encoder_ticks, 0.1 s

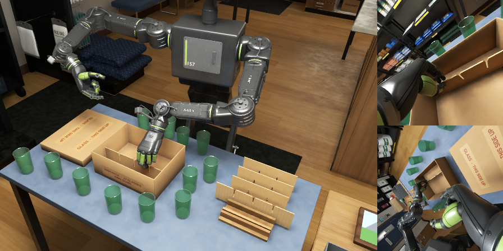R joints 68 100 -76 104 148 -69 69, 370 -339 298, 0 100 0, 33 0 -94, 43, tips 15 7 125, 15 87 125, 6 44 75, -10 40 66, -22 39 59. L joints 72 5 -97 91 28 -79 91, 506 -94 87, 10 -2 -99, -99 10 -10, 5, tips 15 -37 124, 24 -57 125, 6 -57 126, -10 -41 65, -21 -39 59. Torso joints 463. Base. Camera 1361 344 981, -77 -24 -60, -32 95 3
2818,3183,1188,3233,3729,1262,2835,43,15,7,125,15,87,125,6,44,75,-10,40,66,-22,39,59,2872,2102,940,3088,2364,1147,3085,5,15,-37,124,24,-57,125,6,-57,126,-10,-41,65,-21,-39,59,463,0,0,2048

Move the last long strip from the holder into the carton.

2818,3183,1188,3233,3729,1262,2835,43,15,7,125,15,86,125,6,44,75,-10,40,66,-21,39,59,2874,2103,942,3090,2366,1145,3083,6,15,-36,124,24,-57,125,6,-57,126,-10,-40,66,-21,-39,59,463,0,0,2048
